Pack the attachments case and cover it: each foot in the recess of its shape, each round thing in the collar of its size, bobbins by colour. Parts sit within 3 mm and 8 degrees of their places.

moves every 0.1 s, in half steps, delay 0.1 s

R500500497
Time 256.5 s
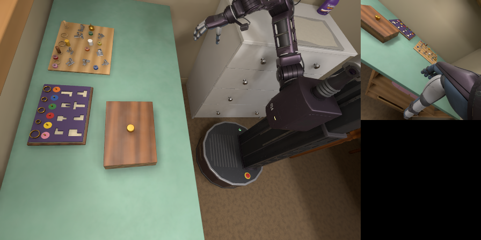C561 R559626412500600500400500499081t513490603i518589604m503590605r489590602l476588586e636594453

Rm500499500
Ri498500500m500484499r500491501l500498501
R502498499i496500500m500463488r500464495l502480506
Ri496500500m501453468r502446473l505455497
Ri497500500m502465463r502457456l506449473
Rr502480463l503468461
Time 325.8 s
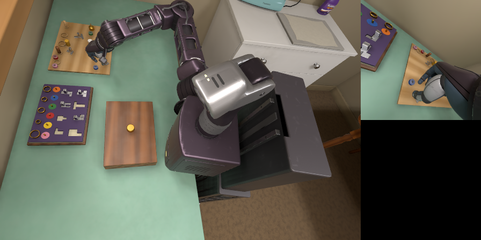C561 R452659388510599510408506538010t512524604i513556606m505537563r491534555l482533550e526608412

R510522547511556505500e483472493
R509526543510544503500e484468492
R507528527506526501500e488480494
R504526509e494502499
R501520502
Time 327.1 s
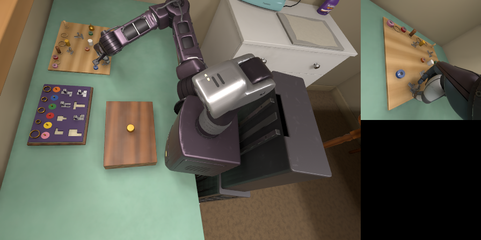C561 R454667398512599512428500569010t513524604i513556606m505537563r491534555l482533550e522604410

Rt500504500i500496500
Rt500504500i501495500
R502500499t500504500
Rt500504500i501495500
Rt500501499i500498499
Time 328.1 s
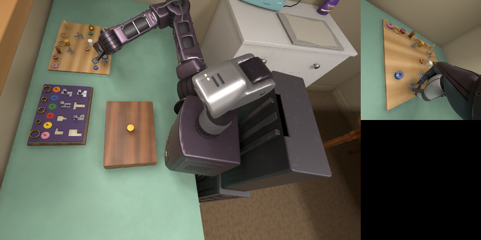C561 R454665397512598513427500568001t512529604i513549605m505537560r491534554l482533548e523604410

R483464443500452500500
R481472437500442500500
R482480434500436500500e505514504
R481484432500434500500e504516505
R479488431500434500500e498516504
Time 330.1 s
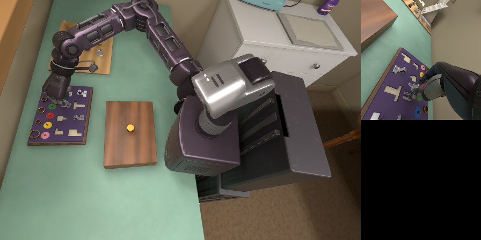C561 R433657332483599503484500401001t512529604i513549606m505537560r492534553l482533548e494603396

R485522449500458500500e451520456
R489526461500474500500
R494522477
R499514491
R502506499501500502500
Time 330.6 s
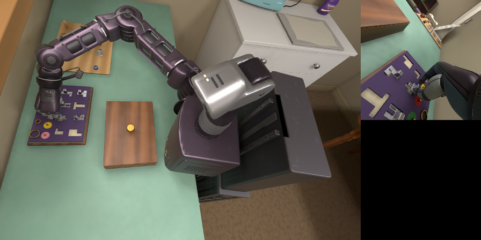C561 R430662323483599498510500401001t512529604i513549606m505537559r492534553l482533548e483608387

R502502499
hold
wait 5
Rt502504499
hold
hold
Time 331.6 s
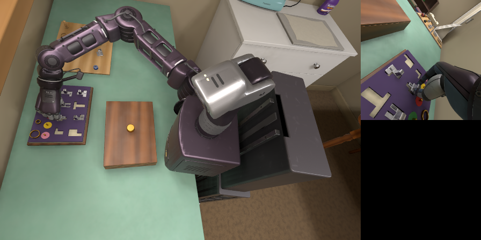C561 R430663323483598498510500401001t512529604i513549606m505537560r492534553l482533548e483609387

R502500499500502497500
R502500499499506496500
R502502499499504496500
R502502499
R502502499
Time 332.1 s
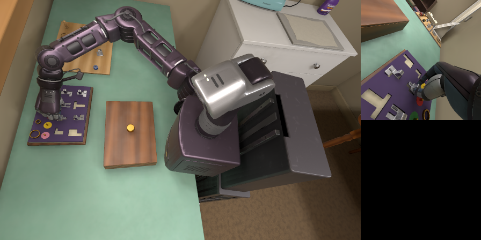C561 R430663323485599498508499400001t514529604i513549606m505537560r492534553l482533548e483609387

R502502496t499504499
R503502498
R502504499
R502504499
R500504497
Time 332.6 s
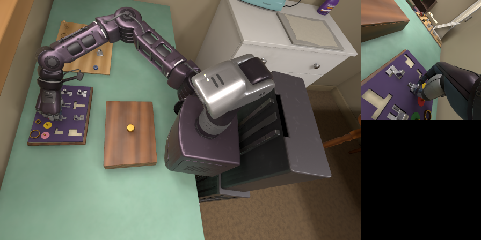C561 R430664323485599498508499400001t512529604i513549606m505537560r492534553l482533548e483610387

hold
R502502499
hold
hold
hold
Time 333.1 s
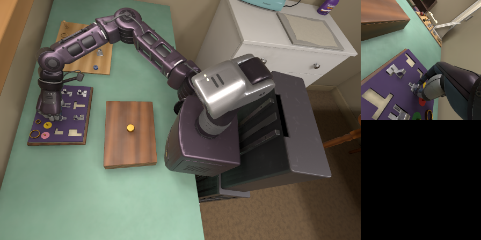C561 R430665323485599498508499400001t512529604i513549606m505537560r492534553l482533548e483610387

Rt500502500i500498500
R500500497t500499500i500499500
Rt500498500i500502500
Rt500496500i499504500
R502500499t500495500i499507500m500500501r500500501l500500501
R502496499t500497500i499505500m500500502r500500502
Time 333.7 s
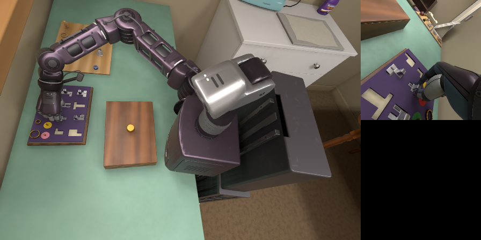C561 R430665323485599498508499400004t512527605i513550606m505537559r492534553l482533548e483610386

R502480503500502500500
R501462509502506499500r500500502l501500501
R498460528500524497500m500500501e520470518
R492466547501542494500l501500501
R491476556499556491500l500500501
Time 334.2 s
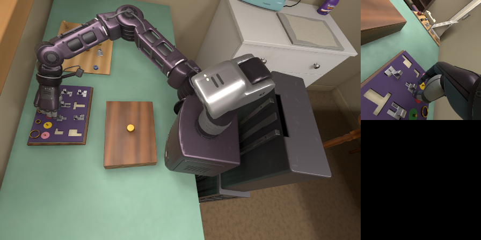C561 R429660325486599500501500400009t512524605i512555606m505537562r492534555l482533549e485607388

R490484554499562491500
R490490551497564492500
R492490550497564492500e532472521
R493492552496564491500e533470518
R492492553494564492500e532472516
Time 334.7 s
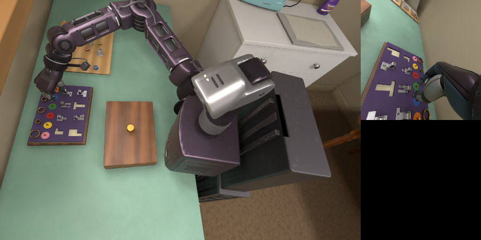C561 R427656339494600503451499413009t512524605i512555606m505537562r492534556l482533550e493601395

R492496553494564495500e531488519
R492496553494564495500e529496519
R493498552494564495500e526506518
R492496553494566495500e522508516
R492496553492566496500e521506515
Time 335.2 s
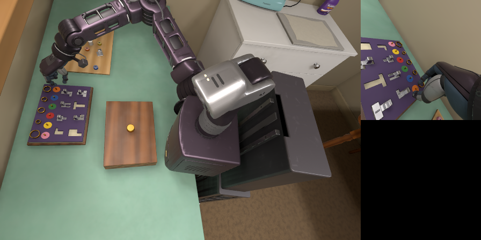C561 R425655353500600498412500452009t512524605i512555606m505537562r492534556l482533550e501598399

R493498555492566499500e518500511
R494500554492564499500e515508511
R494500554492564499500e513514511
R493500555491566501500
R492500553492566503500
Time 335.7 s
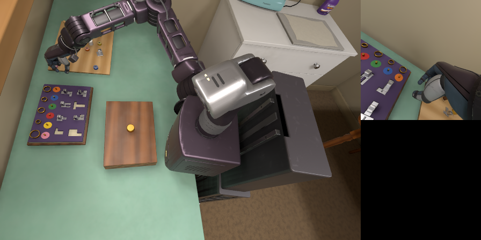C561 R423655367500600490400500506009t512524605i512555606m505537562r492534556l482533550e505600402

R493502552492564503500
R494504554492564503500
R494504554494566505500
R493504552494566505500i500499500e491498494
R494504549493564507500e487498492
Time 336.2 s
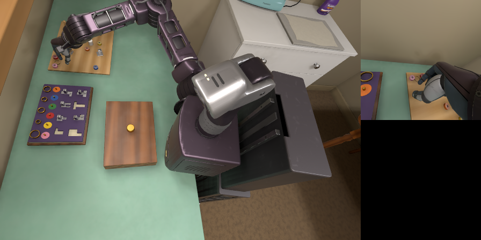C561 R421656381490599486419500558009t512524605i512555606m505537562r492534556l482533550e505602403

R495506551496564508500e483500490
R495508551496564508500e479502488
R495510551496564508500e475494483
R495510548497564510500
R495514548499564508500
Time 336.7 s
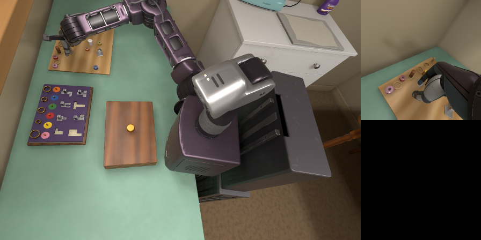C561 R419658394477597490462500592009t512524605i513554606m505537562r492534556l482533550e501601400

R495522548500556507500
R493530545501544504500
R497530530501526504500
R499528513
R501520502
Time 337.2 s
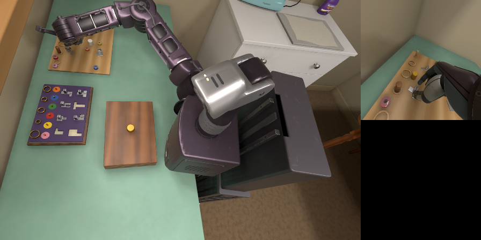C561 R417664406470595501504501600009t512524605i513554606m505537562r492534556l482533550e494605396

R502514499
R500506497
hold
hold
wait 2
R503500498500498500500t501506500i501493500
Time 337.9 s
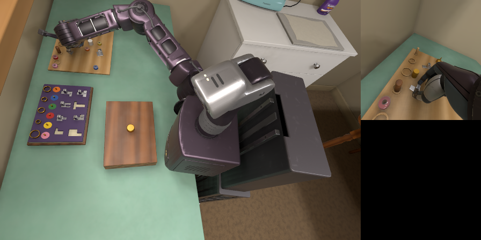C561 R417668406469595501504500600009t512524605i513554606m505537562r492534556l482533550e493606396

R504500499502496499500
R504500499i501492500
Rt500505500i501492499
Rt500503499i501494498r500500499l500500499
Ri501495498m500499498r500500498
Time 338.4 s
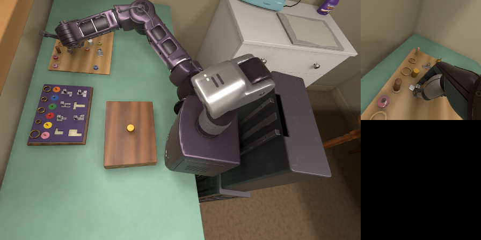C561 R417668406469595501502500600001t513528605i513548607m505537562r492534556l482533550e494606396

Ri500497498l500500498
R500496497i500498499m500500498r500501498
R500486497i500499499
R501474492500498500500
R504464475500486500500e515478507
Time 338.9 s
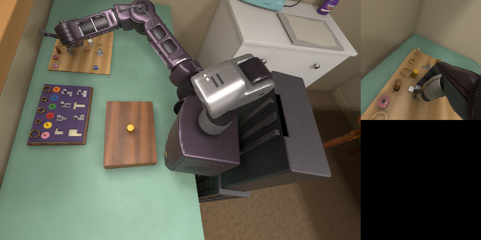C561 R417666406470595501502500600002t513526605i514545606m505537560r492535553l482533548e494606396

R508462457500472500500e524476512
R510468443500454500500e534480520
R511476440500444500500
R511480440500436500500
R508484440498436501500
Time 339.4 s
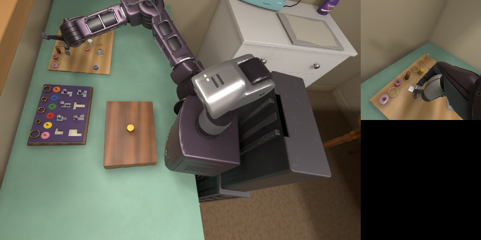C561 R419659394471595491469499595002t512526605i514545606m505537560r492535553l482533548e500602400

R508486440498436501500
R509490437500436500500e529500516
R509492437500434500500e524500512
R509492437500434500500e519498509
R509492437497436500500
